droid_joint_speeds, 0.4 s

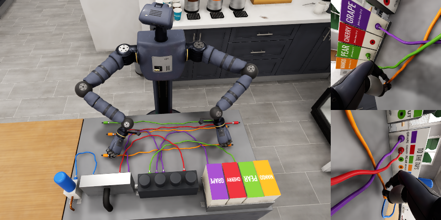R joints 81 46 -113 103 23 -84 58, 567 -338 886, 2 -71 -71, 100 6 -3, 0, tips 14 48 122, 15 65 127, 7 44 64, -10 40 57, -21 40 52. L joints 84 60 -111 109 32 -66 57, 544 358 887, 0 45 -89, -100 8 4, 0, tips 15 -37 124, 16 -55 126, 7 -44 65, -10 -41 58, -21 -40 52. Torso joints 723. Base. Camera 1167 -15 2052, -62 2 -79, 5 100 -2

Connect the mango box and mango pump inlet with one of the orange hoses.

[0.17, 0.04, 0.01, 0.08, 0.30, -0.05, -0.23, 1.00, 0.000, 0.000, 0.000, 0.000, 0.000, 0.000, 0.000, 0.003, -0.004, 0.001, 0.004, -0.003, 0.000, 0.000, 0.000, 0.16, -0.01, 0.05, -0.01, 0.41, -0.15, -0.32, 1.00, 0.002, -0.007, -0.005, 0.003, 0.006, -0.005, 0.000, -0.001, -0.002, -0.002, -0.002, -0.001, -0.001, -0.003, -0.002, -0.001, 0.000, 0.000, 0.000]
